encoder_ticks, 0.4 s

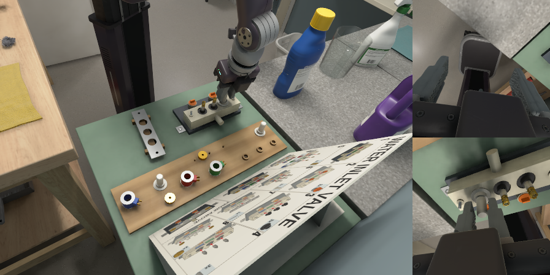R joints 10 42 31 82 11 38 19, 424 -225 82, -20 16 -97, -62 -79 0, 22. L joints -22 30 14 107 0 29 22, 411 49 186, 0 0 -100, 0 -100 0, 94. Torso joints 837. Base. Camera 580 -714 536, -22 57 -79, 87 49 11
2159,2529,2399,2983,2176,2484,2259,22,1800,2384,2210,3266,2047,2381,2296,94,837,0,0,2048

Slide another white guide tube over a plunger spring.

2134,2538,2340,2920,2120,2548,2301,22,1801,2385,2209,3263,2048,2383,2296,94,837,0,0,2048
